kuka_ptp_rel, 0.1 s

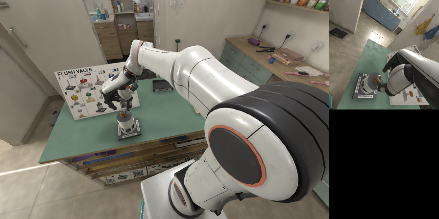R joints -6 -10 115 19 69 -94, 482 174 194, 1 1 -100, 42 91 2, 27, tips 21 33 177, 22 100 178, 9 62 105, -14 57 94, -30 55 85. Torso joints 462. Camera 13 128 647, 62 -25 -75, -37 -93 0

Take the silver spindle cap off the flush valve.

PTP_REL {A1 -0.05, A2 0.28, A3 0.60, A4 0.64, A5 -0.86, A6 -0.35}
GRIP(19.2)
SET_thumb({thumb_x 0.1, thumb_y 1.2, thumb_z 0.0})
SET_index({index_x 0.1, index_y -2.1, index_z 0.0})
